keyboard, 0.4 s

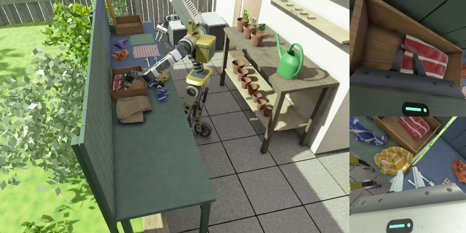R -183 1004 2216, -46 79 -41, -85 -26 45, 26. L -510 1248 1817, -66 72 23, -13 -40 91, 26. Base. Camera 2112, -2 66 75, 100 3 0

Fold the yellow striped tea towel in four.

L> d3 r42 s15 k7 l1
